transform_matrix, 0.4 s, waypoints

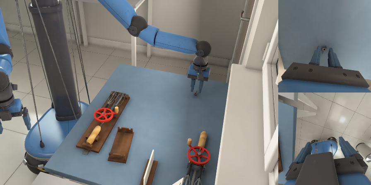R 588 -113 859, 0 0 -100, 0 -100 0, 94. L 419 696 802, 0 0 -100, -50 -87 0, 26. Camera 1436 212 1631, -77 15 -61, 19 98 0
right matrix: 1.000 0.000 0.000 0.588 0.000 -1.000 0.000 -0.113 0.000 0.000 -1.000 0.859; gripper: 0.094
left matrix: 0.868 -0.496 -0.001 0.419 -0.496 -0.868 -0.001 0.696 -0.001 0.001 -1.000 0.802; gripper: 0.026

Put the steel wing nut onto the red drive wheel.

right matrix: 1.000 0.000 0.000 0.589 0.000 -1.000 0.000 -0.113 0.000 0.000 -1.000 0.859
left matrix: 0.792 -0.611 -0.001 0.413 -0.611 -0.792 0.000 0.700 -0.001 0.000 -1.000 0.793
